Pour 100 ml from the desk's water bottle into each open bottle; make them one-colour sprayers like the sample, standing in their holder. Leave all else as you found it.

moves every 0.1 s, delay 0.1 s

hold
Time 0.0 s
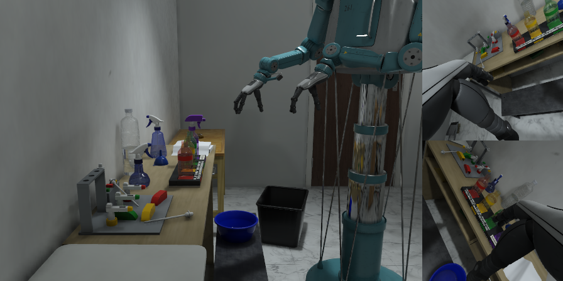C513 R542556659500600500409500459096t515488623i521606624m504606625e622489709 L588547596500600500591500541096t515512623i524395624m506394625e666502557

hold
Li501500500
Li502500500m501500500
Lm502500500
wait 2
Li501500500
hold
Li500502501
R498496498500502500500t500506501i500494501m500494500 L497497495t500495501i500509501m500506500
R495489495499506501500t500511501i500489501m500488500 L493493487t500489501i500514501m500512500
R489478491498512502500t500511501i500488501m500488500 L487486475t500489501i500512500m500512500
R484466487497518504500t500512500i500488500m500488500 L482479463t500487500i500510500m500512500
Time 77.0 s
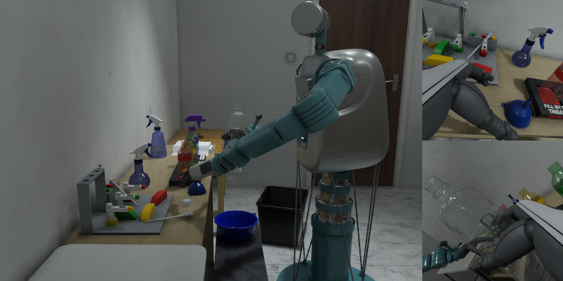C513 R525577617501497400400494499064t514507626i520595627m504577626e610586701 L489602556487558580596485526096t515510624i524396625m506396625e569538485

L506503505511492504500
L506503505511492505500
L507505507510489505500
L508507508509484505500e537548516
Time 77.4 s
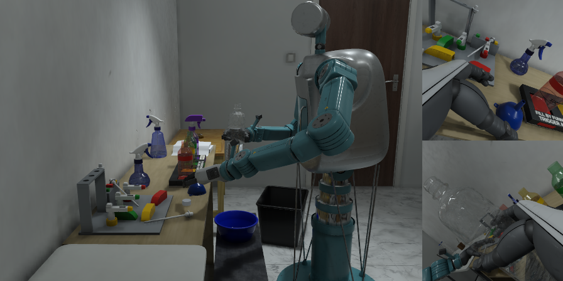C513 R525577617501497400400494499064t514507626i520595627m504577626e610586701 L491603559474544586593487535096t515510624i524396625m506396625e580554487

L510507509508480505500e542551525
L511507510504476505500e545554537
L513509512499471504500e544555550
L512509513494470502500
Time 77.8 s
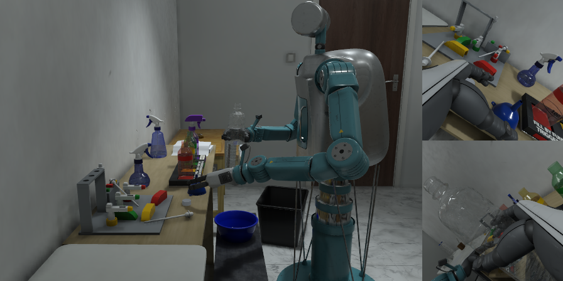C513 R525577617501497400400494499064t514507626i520595627m504577626e610586701 L494606563444537574577491563096t515510624i524396625m506396625e597575501

L510507513490474500500
L507505511490482498500
L505504508493489498500
L502502504495494499500
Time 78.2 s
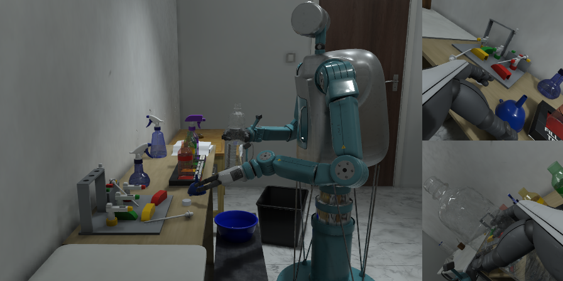C513 R525577617501497400400494499064t514507626i520595627m504577626e610586701 L496609566426546550556498583096t515510624i524396625m506396625e603586519

hold
L500500501
hold
hold
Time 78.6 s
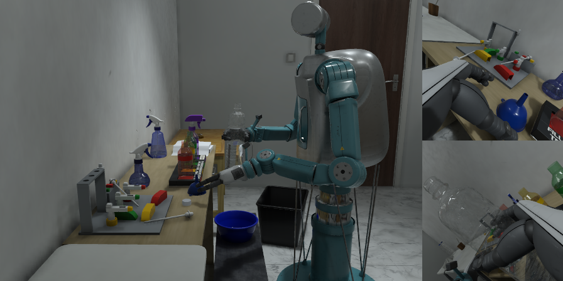C513 R525577617501497400400494499064t514507626i520595627m504577626e610586701 L496609566426547547554500584096t515510624i524396625m506396625e603587521

hold
Li499500500m499506500
Lt501501500i496499500m498532494
Lt500502499i493499499m499554472
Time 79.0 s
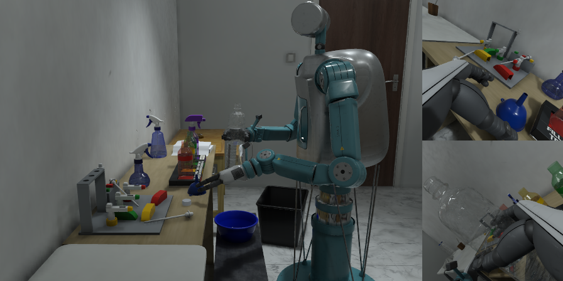C513 R525577617501497400400494499064t514507626i520595627m504577626e610586701 L496609566426547548554500584094t515510623i523396625m505407625e603587521

Li493499499m501550455
Lt500501500i495498499m502527461
Lt500501500m501508479
Lm500502493
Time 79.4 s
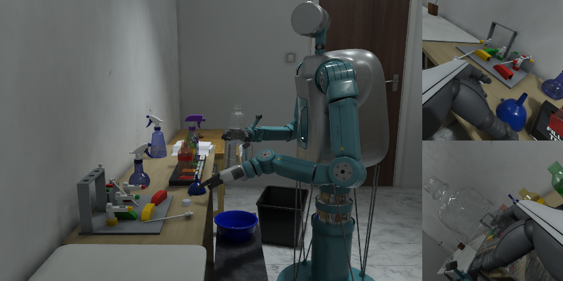C513 R525577617501497400400494499064t514507626i520595627m504577626e610586701 L496609566426547548554500584072t515512623i515396624m506456580e603587521

Lm500501495
L500501501t500497501i500503501
L495505505t500492501i500508501m500500497
L490510510t500489501i500511501
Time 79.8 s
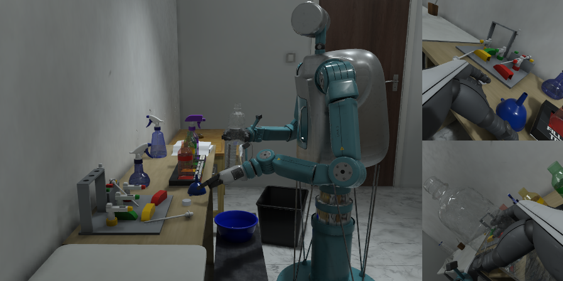C513 R525577617501497400400494499064t514507626i520595627m504577626e610586701 L496610567426547548554500584066t515509624i515398625m506457575e602587522

L487513512501499500500t500497501i500505501e487505514
L487514513t500495501i500508501m500500498
L487511511t500496500i500502500m501500500
L489509509t500496500i500504500
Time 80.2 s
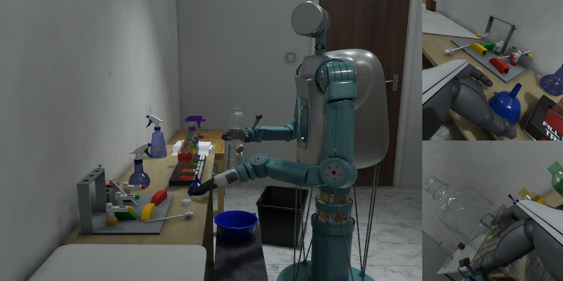C513 R525577617501497400400494499064t514507626i520595627m504577626e610586701 L490615572425547547553500585053t515501625i515408626m506457573e597589528

L491508507t500495500i500505500m500500498
L492506506t500501500i500499500m499500500
L495504503t500501500i500499500
L498501501t500501499i500496499m500500502
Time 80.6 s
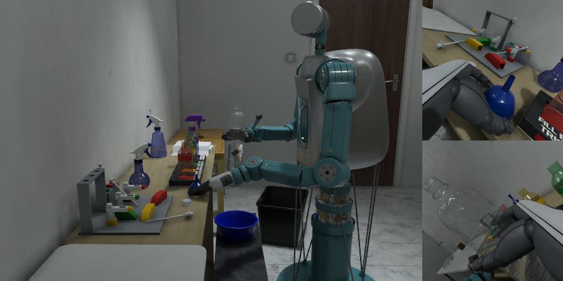C513 R525577617501497400400494499064t514507626i520595627m504577626e610586701 L486618574425547547553500585052t515500625i516409626m506457573e594590531

hold
Lt500501499i499500499
Lt500496500i499506500
Lt500494500
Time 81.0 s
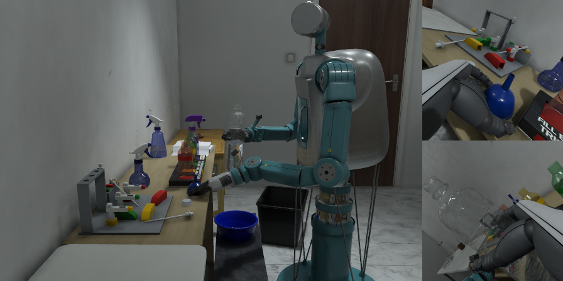C513 R525577617501497400400494499064t514507626i520595627m504577626e610586701 L486618574425547547553500585051t515499624i515409625m506457575e594590531

Li500507500
Lt500495500i500506500
Lt500495500i500506500
Lt500499500i500506500
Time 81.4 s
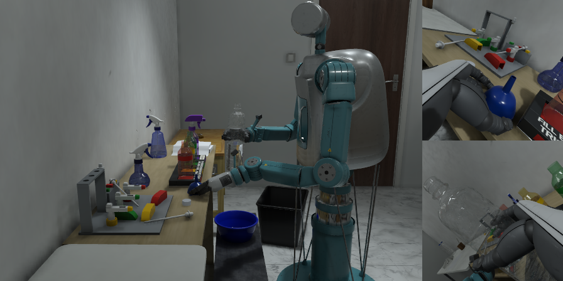C513 R525577617501497400400494499064t514507626i520595627m504577626e610586701 L486618574425547547553500585042t515494624i515416625m506457575e594590531

Lt500497500i500504500m500500499
Lt500492500i500507500m500500497
Lt500488500i500509500
Lm500500497
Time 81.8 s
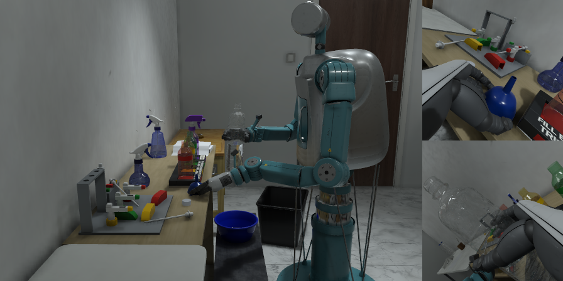C513 R525577617501497400400494499064t514507626i520595627m504577626e610586701 L486618574425547547553500585041t515493624i516417625m506457572e594590531

Rt503512501i499495501 Lt500488499i500511499m500500497
Lt500489500m500500497
Lm500500497
Lm500500497
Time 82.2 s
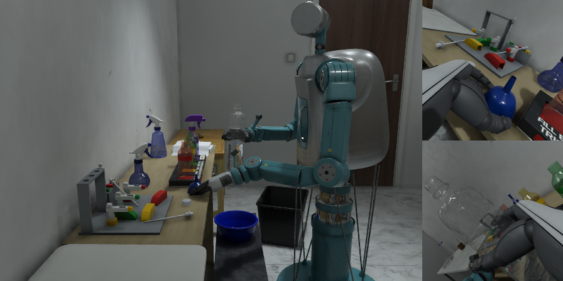C513 R525577617501497400400494499065t514506626i519596627m504577626e610586701 L486618574425547547553500585040t515492624i515418625m506457569e594590531

hold
L500495500m500500497
L500486500
L500474500m500500497
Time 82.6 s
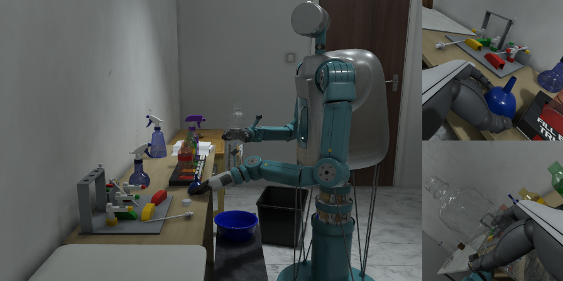C513 R525577617501497400400494499065t515506626i519596627m504577626e610586701 L487615574425547547553500585040t515492625i515418625m506456565e594590531

L500466501498501501500e494497492
L499464502494502504500e492497493
L498466505489503508500m500499499e492497495
L497466507483504512500
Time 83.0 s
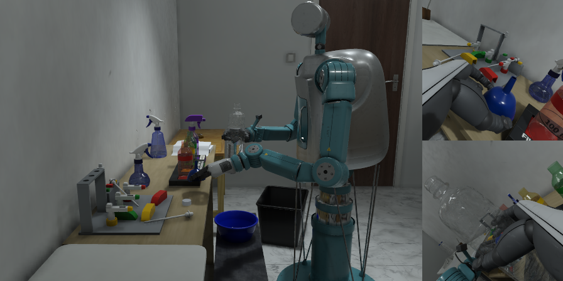C513 R525577617501497400400494499065t515506626i519596627m504577626e610586701 L486601575424547545555509583040t515492625i515418625m506456563e592589528

L497464510477505516500
Rt501513500i501494501 L497463511473506518500
L497462511472506518500e484495492
L497463511471506518500e482493490
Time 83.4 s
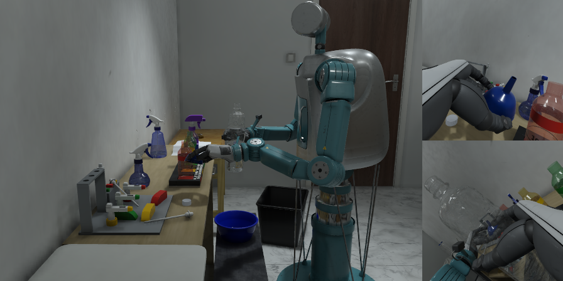C513 R525577617501497400400494499063t514508626i520594627m504577626e610586701 L484586579417544534554551567040t515492625i515418625m506456563e587588526

L496465512470505518500e482492491
L496468512470504518500e482492492
L497471511470504518500e482491490
L497474511470503517500e483490490
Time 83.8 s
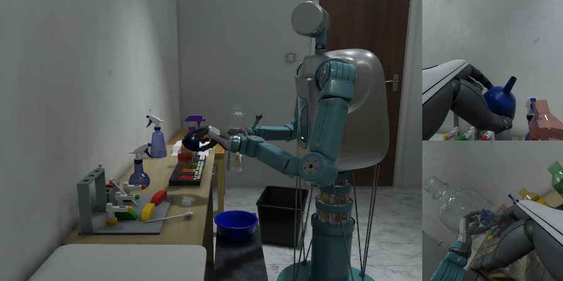C513 R525577617501497400400494499062t514508626i520594627m504577626e610586701 L482572583409535522540585533040t515492625i515418625m506456563e579584522

L496476511470502517500
L496479511470502517500
L496484511469501517500
L496487511470500517500
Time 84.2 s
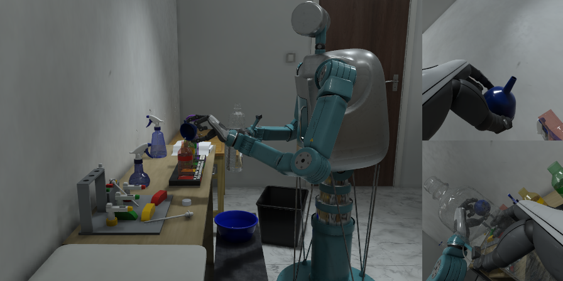C513 R525577617501497400400494499062t514508626i520594627m504577626e610586701 L480563587403520511519598490040t515492625i515418625m506456563e573580518

L496489510470500518500
L497492511470500518500
L496495510470498517500
L496498510470498517500
